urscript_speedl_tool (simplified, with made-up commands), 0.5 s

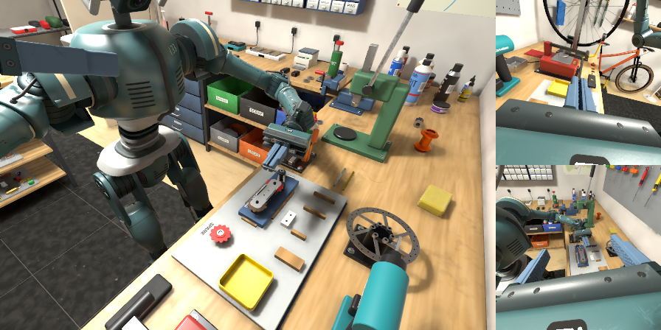R -176 95 277, 67 29 69, 75 -23 -62, 110. L 62 360 439, -48 11 -87, -88 0 48, 3. Base. Camera 557, 2 64 77, 100 -3 0

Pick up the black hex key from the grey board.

right: speedl(in_tool([-0.076, 0.072, 0.162, 0.18, -0.15, 1.14]), a=5)
right: rq_move(0)
left: speedl(in_tool([0.000, 0.000, 0.000, 0.00, 0.00, 0.00]), a=5)
left: rq_move(255)
set_base([0.000, 0.000, 0.000])
